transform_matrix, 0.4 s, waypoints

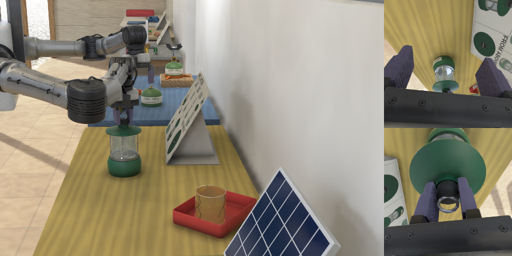R 429 -204 186, 0 0 -100, -98 -18 0, 31. L 525 70 258, 4 -15 -99, 86 -49 11, 94. Base. Camera 231 -1813 643, 25 92 -29, 97 -26 1
right matrix: 0.175 -0.985 -0.002 0.429 -0.985 -0.175 0.002 -0.204 -0.002 0.002 -1.000 0.186; gripper: 0.031
left matrix: 0.503 0.863 0.038 0.525 0.857 -0.493 -0.150 0.070 -0.111 0.108 -0.988 0.258; gripper: 0.094
base: 0.000 0.000 0.000

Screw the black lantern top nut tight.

right matrix: -0.577 -0.817 0.000 0.430 -0.817 0.577 0.003 -0.203 -0.002 0.002 -1.000 0.184; gripper: 0.017
left matrix: 0.503 0.863 0.038 0.524 0.857 -0.493 -0.150 0.070 -0.111 0.109 -0.988 0.258
base: 0.000 0.001 0.000
